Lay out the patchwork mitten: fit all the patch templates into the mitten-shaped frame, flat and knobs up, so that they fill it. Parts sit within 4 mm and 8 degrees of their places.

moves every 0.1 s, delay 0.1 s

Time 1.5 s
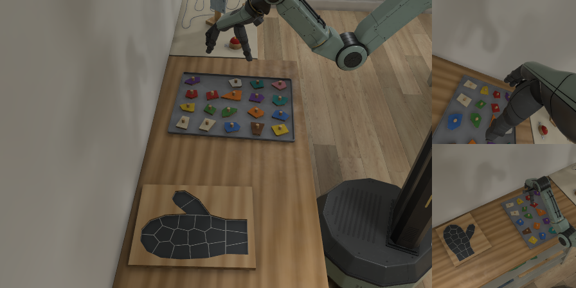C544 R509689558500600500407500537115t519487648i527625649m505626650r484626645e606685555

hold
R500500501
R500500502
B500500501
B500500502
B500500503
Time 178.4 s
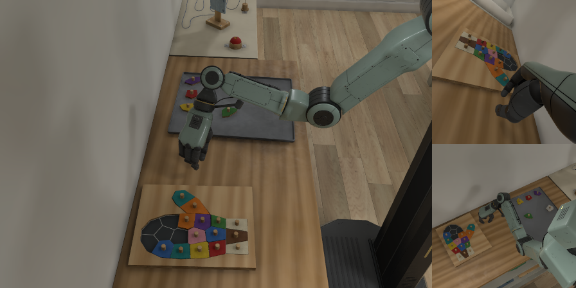C544 R487741488498600497458497409011t519535648i521578650m508552590r487549579e579699502

R518501560501493499500
R517500560501494499500
R517499560500494499500
R518500561500493499500
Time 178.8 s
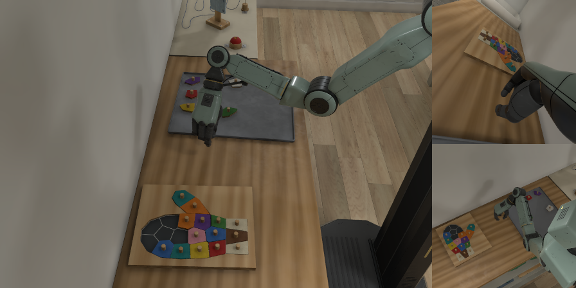C544 R494741511499600497467497406011t519535648i521578650m508552590r487549579e579697513

R518500560501493499500
R518500560501493499500
R517500557501493499500
R515501552501494499500
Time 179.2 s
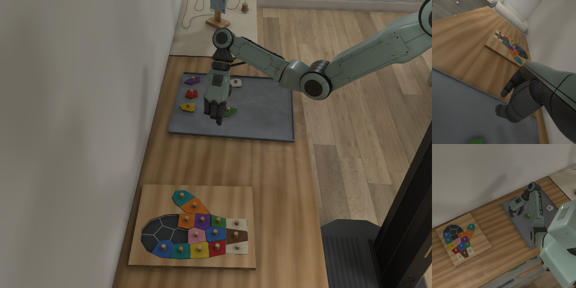C544 R504741540499600497478497403011t519535648i521578650m508552590r487549579e578691527

R512502542501496499500
R510502532501497500500
R507503520501498500500
R503503510
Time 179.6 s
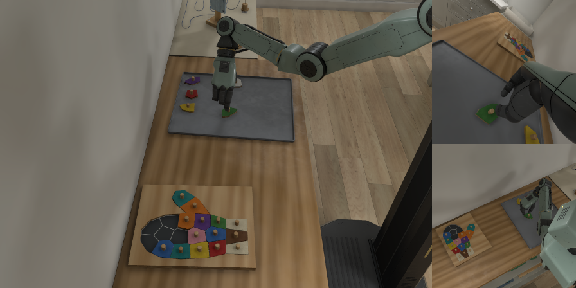C544 R510742559500600497484497401011t519535648i521578650m508552590r487549579e576683538

R501503504500499499500
R500502501
R499501500501500500500
hold
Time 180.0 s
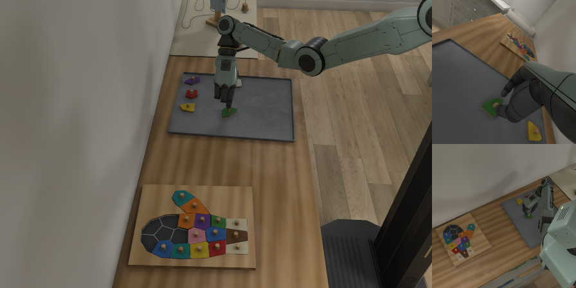C544 R511743562500600497486497401011t519535648i521578650m508552590r487549579e576681540

R500500500
hold
hold
R499505500t501502501i500498501
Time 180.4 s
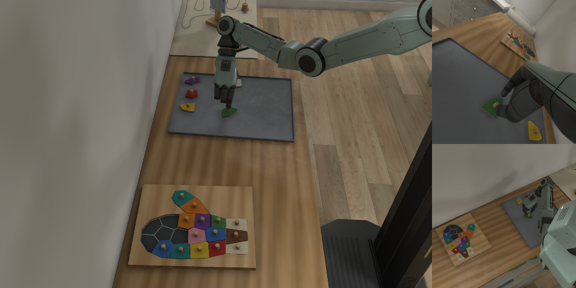C544 R511743562500600497486498401011t519535648i521578650m508552590r487549579e576681540

R499510500500500501500t500505501i500495501
R499513500t500506500i500495500
R500513500t500505500i500493500
R500509500i500496500
